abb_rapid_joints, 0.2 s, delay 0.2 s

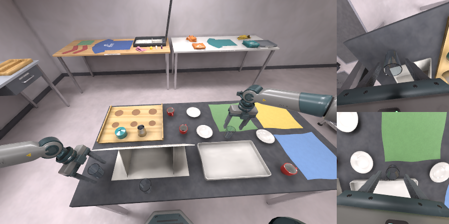R joints 83 60 -102 96 -97 72 -132, 599 -439 107, 0 0 -100, -17 -99 0, 82. L joints 76 76 -116 118 -90 45 -65, 396 344 46, -7 -37 -93, 99 -17 0, 89. Torso joints 854. Base. Camera 152 -20 731, 69 -3 -72, -5 -100 -1
T_ROB_R: MoveAbsJ [83.0,60.1,-102.3,96.5,-97.1,71.8,-132.3], vmax, fine, tool0;
T_ROB_R: g_MoveTo 82.5;
T_ROB_L: MoveAbsJ [76.4,75.6,-116.0,118.1,-90.4,45.0,-64.6], vmax, fine, tool0;
T_ROB_L: g_MoveTo 88.5;
Set_torso [854.4];
Set_base [0.0,0.0,0.0];

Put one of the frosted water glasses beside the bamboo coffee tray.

T_ROB_R: MoveAbsJ [82.9,60.1,-102.4,96.4,-97.1,71.7,-132.3], vmax, fine, tool0;
T_ROB_L: MoveAbsJ [76.5,75.4,-116.4,118.0,-90.7,44.8,-64.4], vmax, fine, tool0;
T_ROB_L: g_MoveTo 84.5;
Set_base [0.2,0.1,0.0];
